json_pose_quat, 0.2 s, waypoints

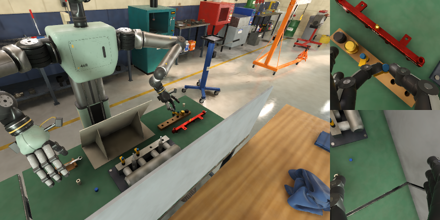R 578 -316 351, 42 27 -87, 90 -26 36, 126, tips 0 -75 145, 23 74 147, 0 74 147, -23 74 147. L 387 385 131, 49 34 -80, 58 -81 2, 7, tips 0 14 144, 23 -79 145, 0 -11 146, -23 -77 145. Base. Camera 1022 -284 833, -58 54 -61, 65 76 5
{"right": {"position": [0.578, -0.316, 0.351], "rotation": [0.029, 0.751, 0.607, 0.257], "gripper": 0.126, "thumb": [0.000, -0.075, 0.145], "index": [0.023, 0.074, 0.147], "middle": [0.000, 0.074, 0.147], "ring": [-0.023, 0.074, 0.147]}, "left": {"position": [0.387, 0.385, 0.131], "rotation": [0.089, -0.903, -0.293, -0.300], "gripper": 0.007, "thumb": [0.000, 0.014, 0.144], "index": [0.023, -0.079, 0.145], "middle": [0.000, -0.011, 0.146], "ring": [-0.023, -0.077, 0.145]}, "base": [0.000, 0.000, 0.000]}

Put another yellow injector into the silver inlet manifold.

{"left": {"position": [0.395, 0.383, 0.151], "rotation": [0.095, -0.900, -0.299, -0.301], "gripper": 0.000, "thumb": [0.000, 0.001, 0.138], "index": [0.023, -0.078, 0.145], "middle": [0.000, 0.011, 0.135], "ring": [-0.023, -0.078, 0.145]}}
